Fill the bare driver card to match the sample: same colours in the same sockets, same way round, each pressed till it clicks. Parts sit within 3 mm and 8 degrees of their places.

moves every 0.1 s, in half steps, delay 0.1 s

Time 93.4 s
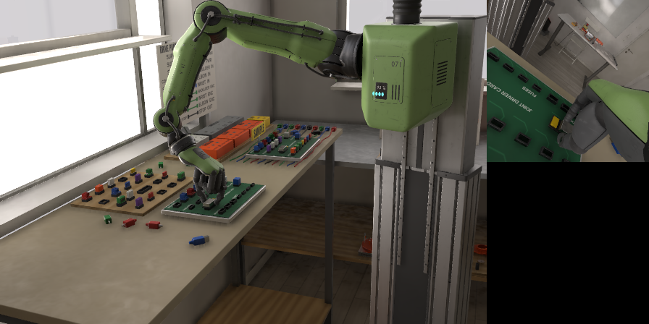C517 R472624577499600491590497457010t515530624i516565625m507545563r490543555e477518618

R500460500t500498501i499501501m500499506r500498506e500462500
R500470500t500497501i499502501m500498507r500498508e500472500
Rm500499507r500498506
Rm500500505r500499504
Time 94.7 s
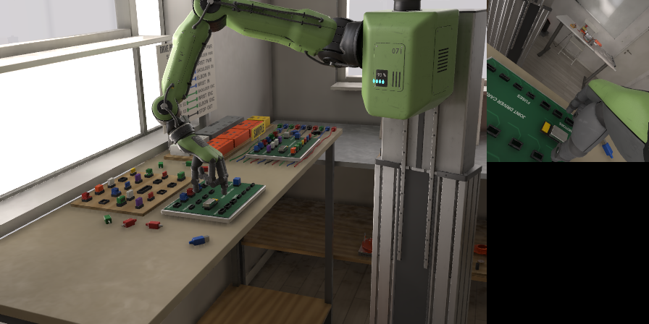C517 R472617577499600491590497457057t515503626i518592627m505558612r490540566e477511618

Ri505509498m501533505
Ri503503499m501512499
hold
Rm500502500
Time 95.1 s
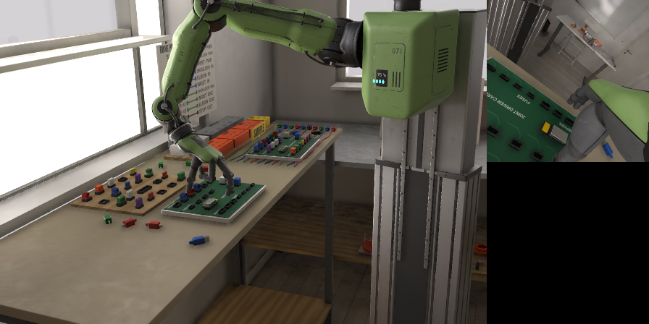C517 R472617577499600491590497457096t515488623i523605624m506605625r490540566e477511618

hold
hold
R495500503496506501500t500510501i500491501m500495500
R489500507492512502500t500517501i500483501m500488500
R480498513488518503500t500515501i500485501m500488500
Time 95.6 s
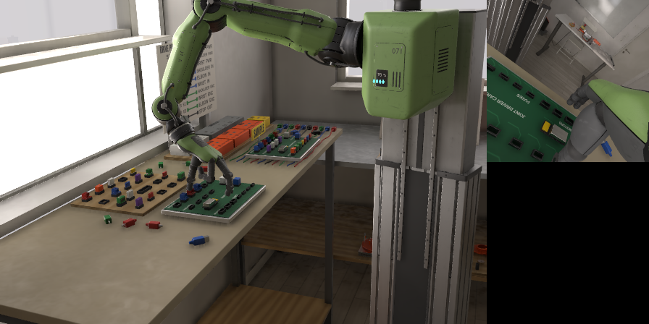C517 R471617578498599489589496455092t515494624i523599625m506603625r490540566e477511619

R473498514484524504500t500513500i500487500m500488500
R462498515481532506500t500514500i500487500m500488500
R454496514477538509500t500514500i500488500m500488500
R447496510476544512500t500512500i500488500m500488500
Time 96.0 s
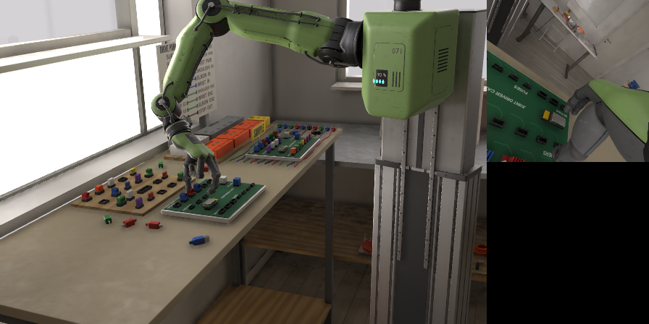C517 R464617580492597478579493439055t515513624i523580625m506586625r490540566e479515632

R442498507475546516500t500509500i500490500m500488500
R439500502477546517500t500503500i500495500m500488500
R436500500482546520500t500502500i500497500m500495500
R436500496486548522500t500499500i501500500
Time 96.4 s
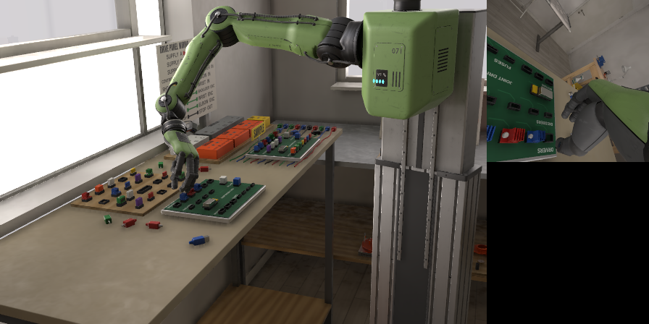C517 R451616581473591468557488418033t515522624i523570625m506571625r490540566e484523650

R438498496489548523500t500504499i500497499m500499499
R442498499493548522500t500503500i500499500m500497500
R446498504497548521500t501505499i500498500m500497499
R451498511499548521500t501510498i499495500m500495499r500500497
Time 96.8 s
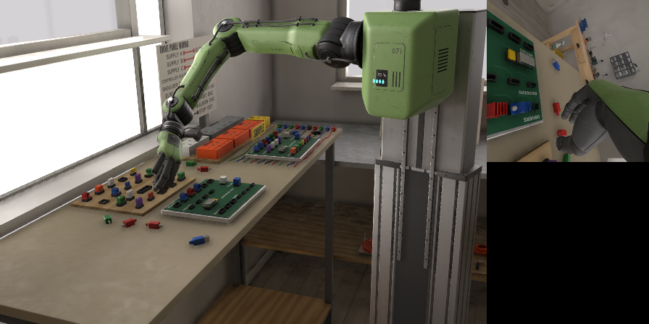C517 R438616581450583476528489405028t515525624i524568625m506569625r490540566e489532659

R458498516498548519500t500502500i500499500m500499500r500501500
R464500522498550517500t499497501i500502500m500501501r500500501
R470498529497550513500
R473498533494552512500
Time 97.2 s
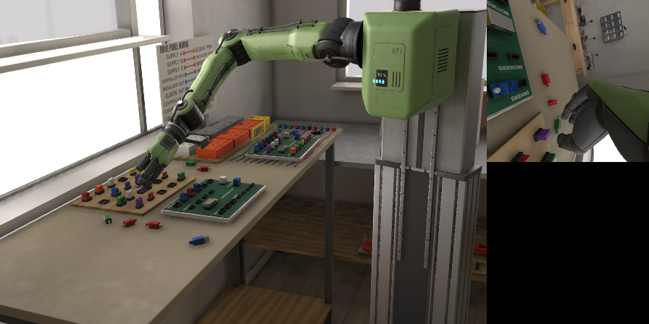C517 R429615586435576496494489401024t515528624i523567625m506568625r490540566e492539664

R475496532492552510500
R475496534489552507500t500499500
R475496534489552505500
R476496532486552503500
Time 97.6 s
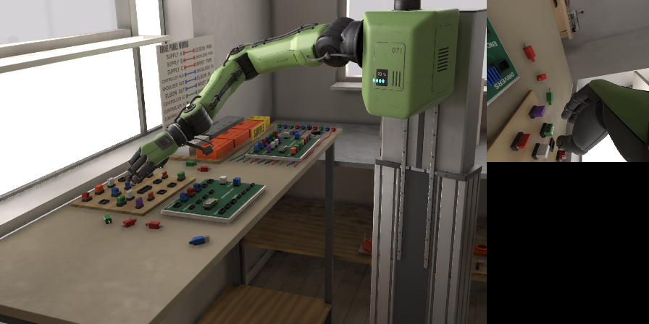C517 R423614594433573515459482410027t515526624i523568625m506568625r490540566e497551667

R476496528484552502500
R473496525482550500500
R468496522481550498500
R464494521481550496500
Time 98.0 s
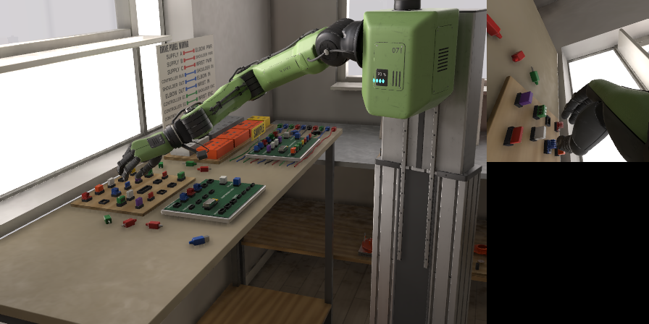C517 R419614600442576530430472434027t515526624i523568625m506568625r490540566e502566665

R461492519481550496500
R459490519482550494500
R459490519482550492500
R458492522481548490500
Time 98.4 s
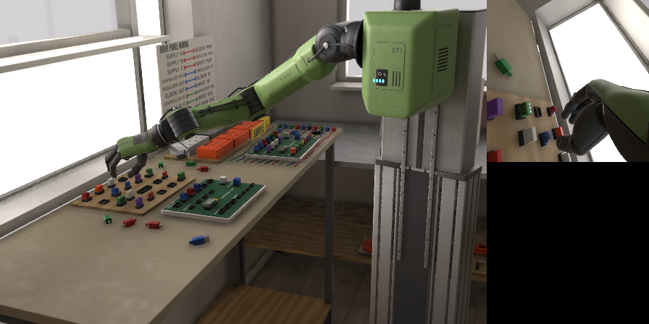C517 R411614604458583537411469467027t515525624i523568625m506568625r490540566e502580654

R456492524483548487500
R458492524482548484500
R458492524481548482500
R458492524481544480500
